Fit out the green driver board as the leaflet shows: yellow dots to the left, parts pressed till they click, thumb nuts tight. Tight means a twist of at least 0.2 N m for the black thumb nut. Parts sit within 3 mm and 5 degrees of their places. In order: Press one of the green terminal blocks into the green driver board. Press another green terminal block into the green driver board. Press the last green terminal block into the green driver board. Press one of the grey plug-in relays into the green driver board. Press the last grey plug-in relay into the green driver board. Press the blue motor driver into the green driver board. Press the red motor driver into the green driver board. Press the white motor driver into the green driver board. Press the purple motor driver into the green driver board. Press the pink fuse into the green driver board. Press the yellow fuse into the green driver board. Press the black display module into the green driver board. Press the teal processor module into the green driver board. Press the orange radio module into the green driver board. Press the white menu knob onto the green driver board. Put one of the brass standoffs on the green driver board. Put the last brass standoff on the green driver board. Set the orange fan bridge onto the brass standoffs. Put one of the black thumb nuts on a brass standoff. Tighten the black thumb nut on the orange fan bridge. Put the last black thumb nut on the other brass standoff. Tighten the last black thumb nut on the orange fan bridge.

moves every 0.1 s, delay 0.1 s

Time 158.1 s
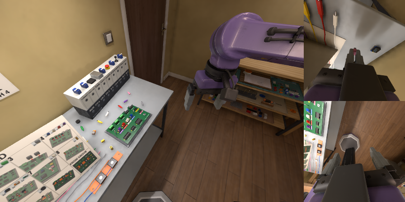C547 R543577316500600500600500505094e607521262 L318651255515593535407501536009e372545249

L513471552486503499500e527483545
L517474553487502501500e530485545
L520474552489502502500e533485542
L524474550492501504500
L529475549494501505500
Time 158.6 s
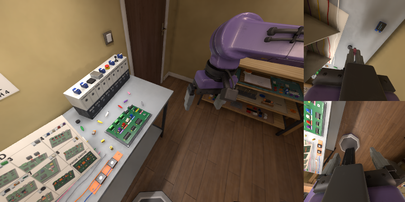C547 R543577316500600500600500505094e607521262 L324637278515598514408508539009e386536268

L533476547496500506500
L536477545497501506500
L539477543498501506500
L542477542499502506500
L543475539500504506500
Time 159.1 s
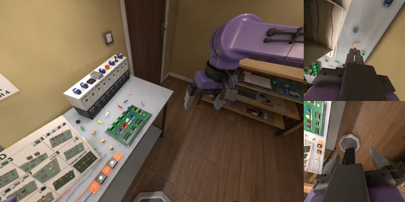C547 R543577316500600500600500505094e607521262 L339626300505600507408502539009e407527280

L544473537501505505500e550486506
L545472535501507502500e545488501
L547473534501510500500e539489497
L549475533501513497500e532489494
L550477533501515496500
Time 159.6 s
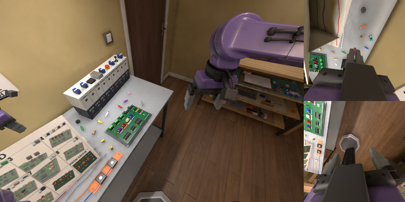C547 R543577316500600500600500505094e607521262 L360613317499600508412495548009e429520283

L551479533500516495500
L553481534499517494500
L554484534499518494500
L554487534499519495500e515500500
L554493534499519495500e513503503
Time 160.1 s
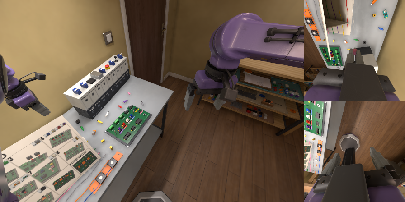C547 R543577316500600500600500505094e607521262 L384604333507600507427501568009e440517280

L555498535500518494500e509506506
L555505535501518492500e503508508
L554510535502517490500e498510511
L554514535502516489500e495513514
L553516535502513488500e493516517
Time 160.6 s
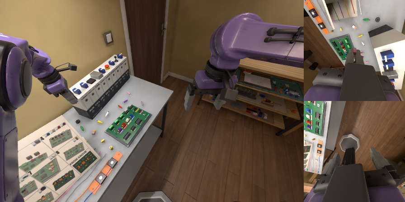C547 R543577316500600500600500505094e607521262 L410604349518598503450507587009e445520283

L554516535502511488500e493519518
L554515535502508488500e493521519
L554515535502503488500e496523519
L553515535502499489500e500525519
L552518534502494491500
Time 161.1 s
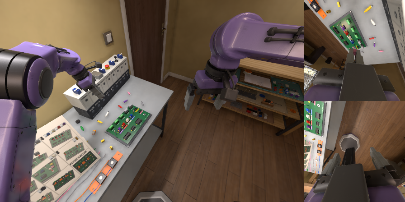C547 R543577316500600500600500505094e607521262 L436611365535594500467513593009e443529291

L551522532503489493500
L550528528504483495500
L548533523504479497500e520512504
L545538516505475501500e520506500
L541543509505473504500e521503497
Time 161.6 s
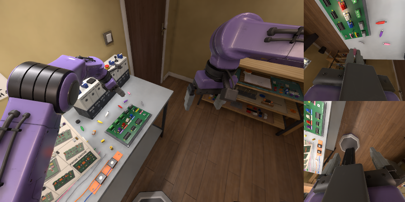C547 R543577316500600500600500505094e607521262 L460623378544589511451514586009e449539297

L536547503505472506500e523504496
L531548499505473507500e525509498
L524547497504478506500e521514501
L517544497503484505500e515519504
L509538498502489503500e507519506
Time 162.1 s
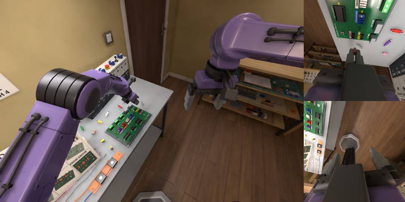C547 R543577316500600500600500505094e607521262 L477644380527591531420504560009e459543296

L504531499501493502500e501518507
L501518500
hold
hold
hold
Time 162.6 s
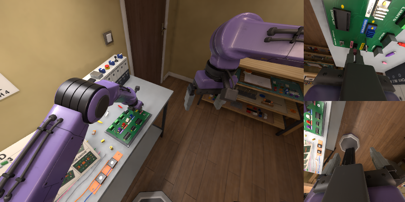C547 R543577316500600500600500505094e607521262 L480657379521591535414500551009e461549298

hold
hold
hold
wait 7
L499502500
L499503500
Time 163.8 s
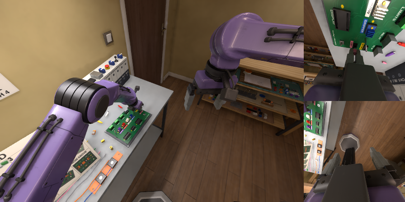C547 R543577316500600500600500505094e607521262 L479657379521591535414500551009e461549299

L499504500e494502503
L500504500e494502503
L500505500
L500506499
L499506500
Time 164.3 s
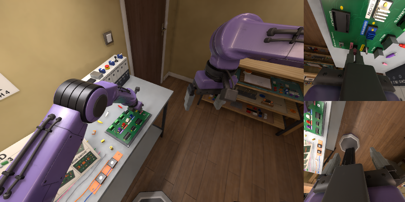C547 R543577316500600500600500505094e607521262 L479659379521591535414500551009e459550300

L499508500
L499509500
L499509500
hold
hold
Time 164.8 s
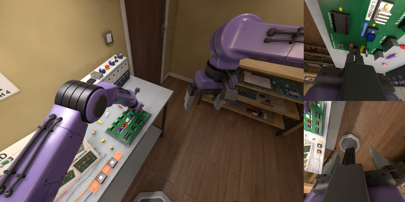C546 R543577316500600500600500505094e607521262 L479660379521591536414500551009e458552301

L499503500
L499501500
L499500500
L499499500
hold
hold
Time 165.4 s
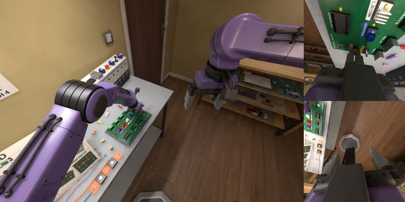C547 R543577316500600500600500505094e607521262 L479660379521591535414500551009e458551300

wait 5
L499499500500500500514
L499499500500500500510
hold
hold
L501496500
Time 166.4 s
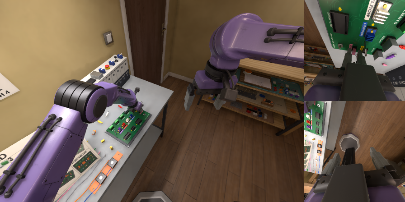C547 R543577316500600500600500505094e607521262 L479660379521591535414500551019e459551300

L501489500
L497477498499503499500
L491465494497508496500
L479462487492513495507
L465467478485517496500
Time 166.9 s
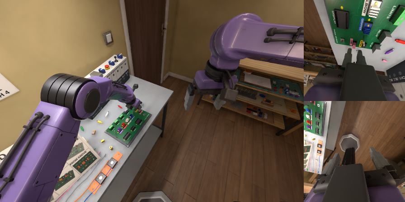C547 R543577316500600500600500505094e606521262 L477651378525591531417504556021e456546299

L451478469480514503500
L443487465478507513500
L442496461481502519500
L445503459487499518500
L448508455492499514500
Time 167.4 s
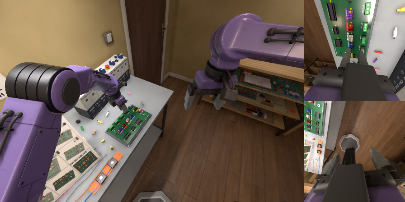C547 R543577316500600500600500505094e607521262 L455643363515599501424511565026e448538296

L451513452495500511500
L456516449497502509500
L461518446498504507500
L469520445497506507500
L475523447496507508500
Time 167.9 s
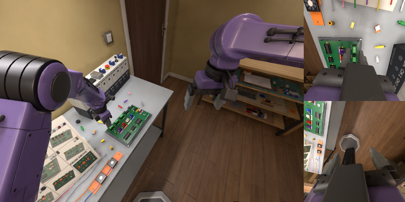C547 R543577316500600500600500505094e607521262 L434650340500600495425503566026e449530292

L483524458495506508500
L490522474496505506500
L496516489498503504500
L498509497499501502500
hold
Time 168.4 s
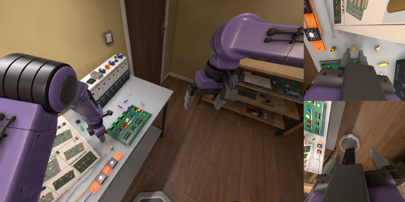C547 R543577316500600500600500505094e607521262 L428659326490599491430500572026e451532292

hold
hold
hold
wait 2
L501504499500501500500
L501509498500502500500
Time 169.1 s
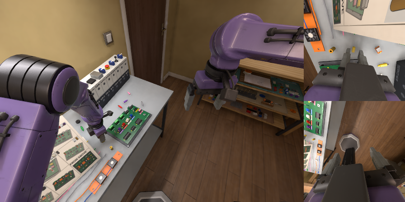C547 R543577316500600500600500505094e607521262 L428659326490599490430500571026e452533293

L501514498500503500500
L501516499
L500513500
L500509500
L500504500
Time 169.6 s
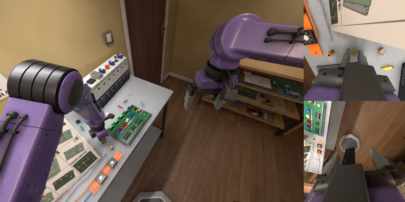C547 R543577316500600500600500505094e607521262 L428665325490599490432500574026e451537295

hold
hold
L500500500
L500500500500500500474
hold
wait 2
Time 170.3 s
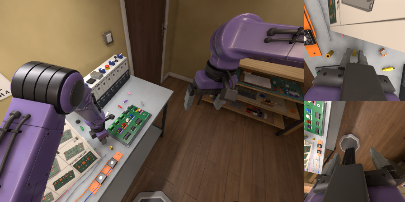C547 R543577316500600500600500505094e607521262 L428666325490599491432500573026e451537296

hold
hold
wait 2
L500492500
L500483501500502500500
L502473504501509498500
